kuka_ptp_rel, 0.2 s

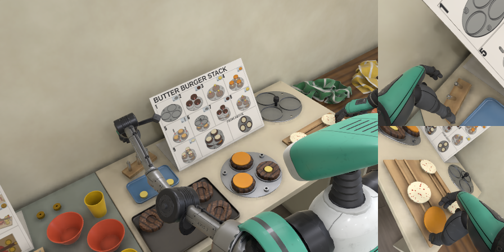R joints 103 100 -96 101 112 -57 -40, 445 -465 44, 0 0 -100, 83 56 0, 70, tips 15 4 124, 24 89 125, 6 90 125, -10 40 66, -21 39 59. L joints 87 22 -32 37 44 -72 -11, 753 299 105, -1 0 -100, -98 18 1, 91, tips 15 8 124, 24 -96 125, 6 -100 125, -10 -40 66, -21 -39 60. Torso joints 205. Base. Camera -290 501 1038, 71 -29 -64, -46 -88 -11

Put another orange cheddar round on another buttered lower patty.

R: PTP_REL {A1 -0.93, A2 -0.53, A3 -0.95, A4 -0.52, A5 0.34, A6 1.75, A7 -0.87}
R: GRIP(61.1)
R: SET_thumb({thumb_x 0.1, thumb_y 4.0, thumb_z 0.0})
R: SET_index({index_x 0.0, index_y -4.7, index_z 0.0})
R: SET_middle({middle_x 0.0, middle_y -3.7, middle_z 0.0})
L: PTP_REL {A1 -0.37, A2 0.14, A3 0.05, A4 0.35, A5 0.02, A6 0.10, A7 0.06}
L: GRIP(69.4)
L: SET_thumb({thumb_x 0.0, thumb_y -4.9, thumb_z 0.2})
L: SET_index({index_x -0.1, index_y 7.9, index_z 0.1})
L: SET_middle({middle_x 0.0, middle_y 7.4, middle_z -0.1})
